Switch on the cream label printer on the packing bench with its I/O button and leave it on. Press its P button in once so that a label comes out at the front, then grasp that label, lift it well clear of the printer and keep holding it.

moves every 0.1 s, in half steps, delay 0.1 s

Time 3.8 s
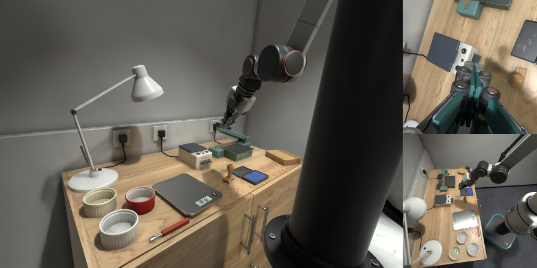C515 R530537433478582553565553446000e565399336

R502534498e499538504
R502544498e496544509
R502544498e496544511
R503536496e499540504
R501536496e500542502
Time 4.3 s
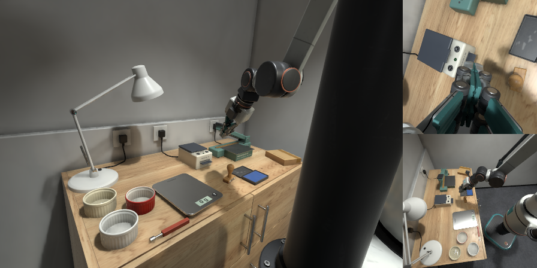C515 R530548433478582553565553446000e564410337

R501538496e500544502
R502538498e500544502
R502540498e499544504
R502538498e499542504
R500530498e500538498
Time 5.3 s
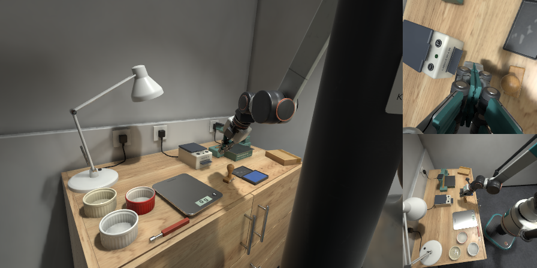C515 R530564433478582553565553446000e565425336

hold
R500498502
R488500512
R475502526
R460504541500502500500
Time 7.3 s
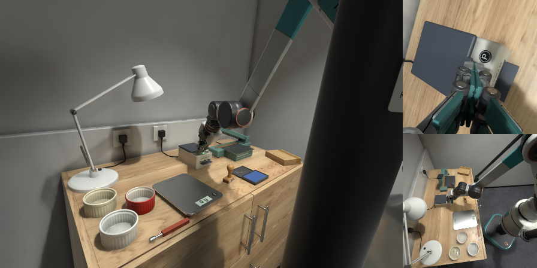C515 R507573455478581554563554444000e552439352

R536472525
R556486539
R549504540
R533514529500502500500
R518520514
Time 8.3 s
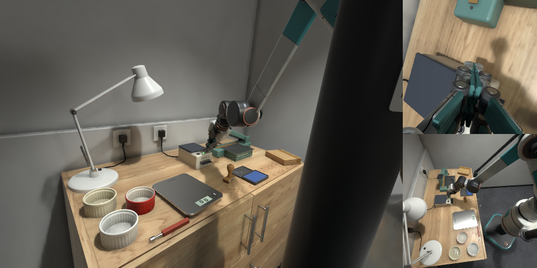C515 R518573465478581554563554444000e557442357

R503494496
R502478490500500498510
R502474466501498504509
R504482438500498512518
R505496422501498518500
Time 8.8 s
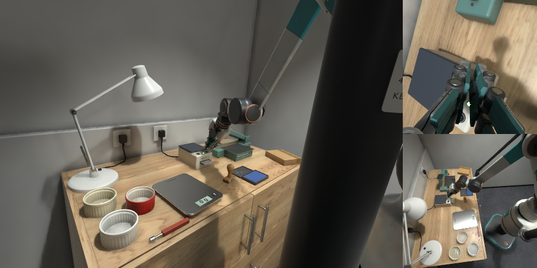C515 R518570458475581553561556444010e559437352

R505512420500498522500
R510530437499498526500
R517542456499498524500
R515538476498498520500
R511528488499498514500
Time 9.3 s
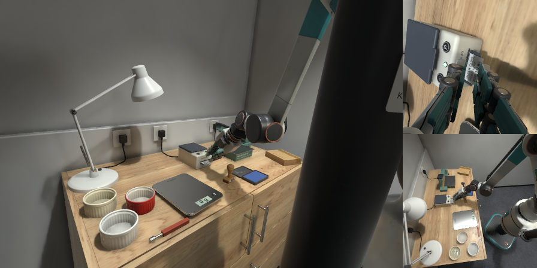C515 R520578443457573553548568445018e562440357

R507514493499500506500
hold
hold
hold
R492510509500498500500
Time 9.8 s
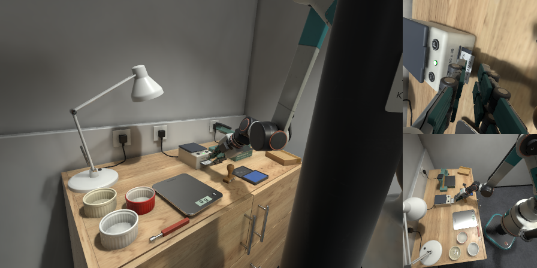C515 R521581443455572553547569445018e562442359

R484522517
R484524519500498500500
R487514514
R492500509
R497492506
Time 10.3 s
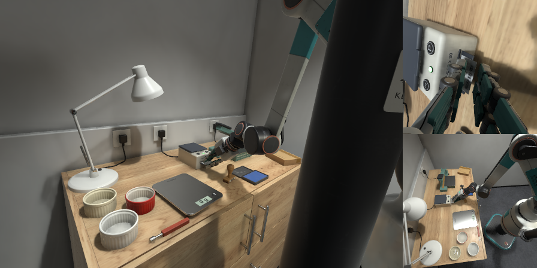C515 R517586447454572552548569446018e560447364

R500486502
R500482500
R500482500
R500484502
R500488502
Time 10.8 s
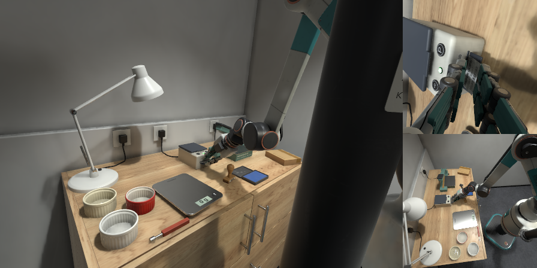C515 R516582448454572552548569446018e560445362

hold
hold
R500498498500500500482
hold
hold
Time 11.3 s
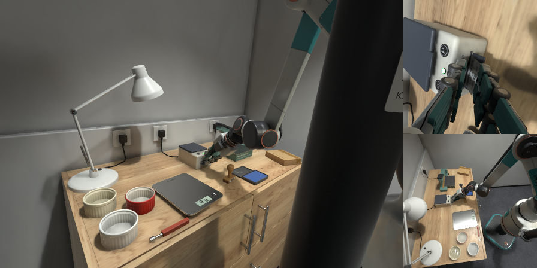C515 R516582448454572552548569446009e560444361

R502496498
hold
hold
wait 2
R508484491
R513470484
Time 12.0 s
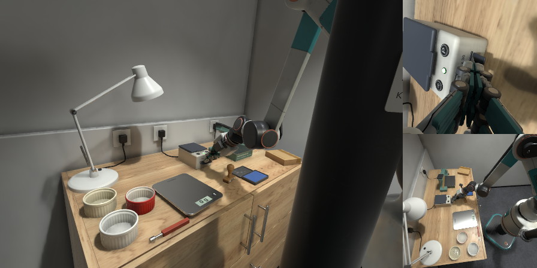C515 R516582448454572552548569446000e560444361

R513452484
R508436491
R505422495
R503412496
R502408498
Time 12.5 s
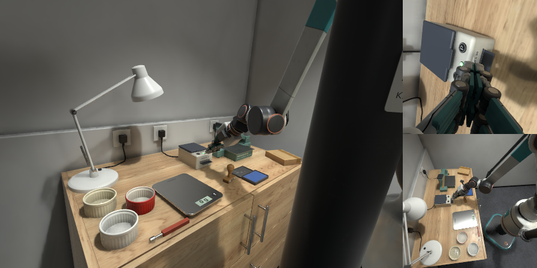C515 R518565446455573552548569445000e565431345

R502408498
R502410498
R503418496
R500436498
R500456498
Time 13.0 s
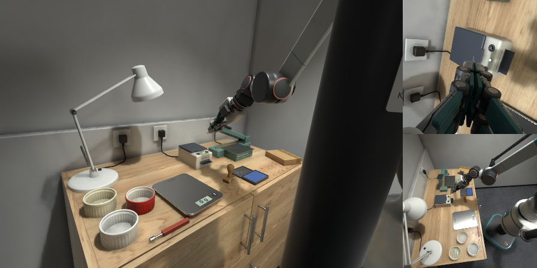C515 R519543445455573552548569445000e569422330

R500478500502500502500
R502492498
hold
hold
hold
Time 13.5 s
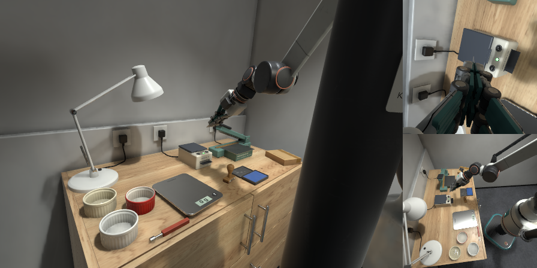C515 R519538445454572552547569446000e571420326

hold
hold
hold
hold
hold
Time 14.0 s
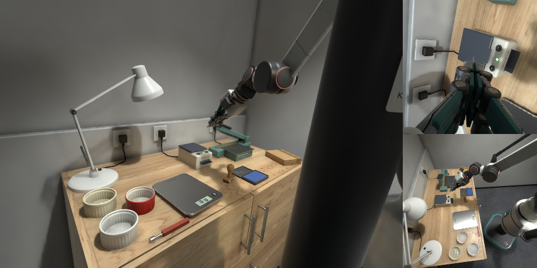C515 R519538445454572552547569446000e571420326

hold
hold
hold
hold
hold
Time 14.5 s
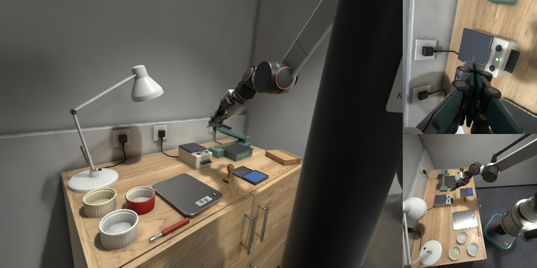C515 R519538445454572552547569446000e571420326

done
